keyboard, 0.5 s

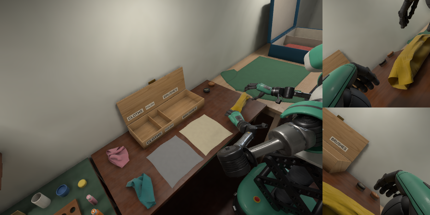R 514 784 941, -52 74 42, -58 -67 46, 67, tips 15 6 125, 21 88 126, 4 88 126, -13 88 121, -27 86 110. L 352 836 769, -9 82 57, 13 58 -80, 52, tips 15 -14 124, 21 -80 125, 4 -80 125, -13 -80 122, -28 -83 110. Base. Camera 1692, -10 65 75, 99 15 0

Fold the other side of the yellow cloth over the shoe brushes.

R> a35 r9 s2 k1 e1 z19 thumb 0 -13 0 index 0 12 0 middle 0 13 0 ring 0 13 0 little 1 9 -4 L> a24 r5 s2 k2 e7 z8 thumb 0 3 0 index 0 -2 0 middle 0 -5 0 ring 0 -3 0 little 0 -3 0
